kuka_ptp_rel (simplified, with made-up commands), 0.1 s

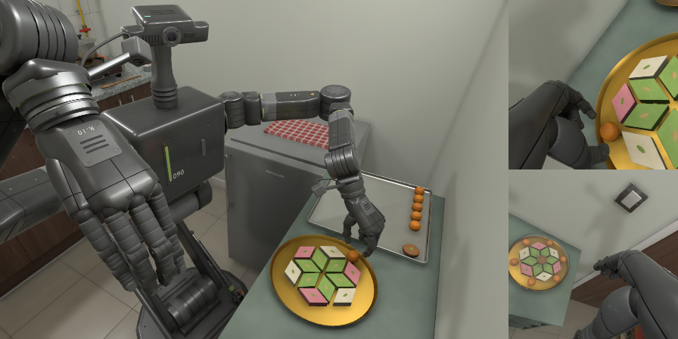R joints 121 55 -59 94 -94 113 -144, 424 -321 398, 0 0 -100, 100 0 0, 96, tips 15 -12 123, 21 106 124, 4 106 125, -13 107 122, -28 104 102. L joints 99 47 -99 108 62 -61 58, 529 161 53, 0 0 -100, -98 20 0, 23, tips 14 -20 124, 15 -74 125, 6 -43 74, -10 -40 65, -22 -39 59. Torso joints 277. Base. Camera 669 -420 655, -53 63 -57, 76 66 2

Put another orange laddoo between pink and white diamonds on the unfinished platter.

R: PTP_REL {A1 -0.05, A2 -0.01, A3 -0.02, A4 -0.01, A5 -0.03, A6 -0.04, A7 0.00}
L: PTP_REL {A1 0.49, A2 1.69, A3 -0.38, A4 -0.12, A5 0.03, A6 -0.38, A7 0.33}
L: GRIP(23.7)
